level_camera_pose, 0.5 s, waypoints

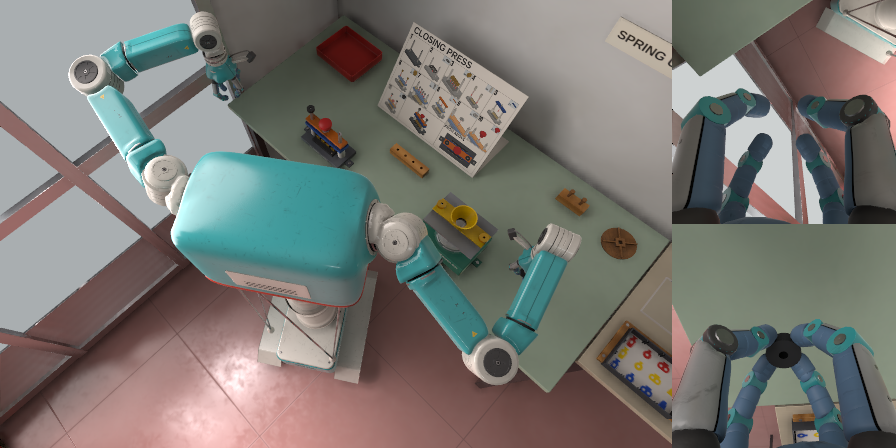R 430 1125 333, 0 100 0, 100 0 -9, 19, tips 0 -16 123, 16 0 123, 0 16 123, -17 0 123. L -365 984 850, 0 100 0, 85 0 -52, 32, tips 0 23 123, 23 0 123, 0 -22 123, -23 0 123. Base. Camera 1258, -5 92 39, 100 6 0
R608781333500600500600500491019t500500500i500500500m500500500r500500500 L409746462500600500585500448032t500500500i500500500m500500500r500500500 B500500500

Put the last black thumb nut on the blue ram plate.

R604767375500600500588500548005t500510496i487500493m500486494r513500493 L409746462500600500585500448031t500500501
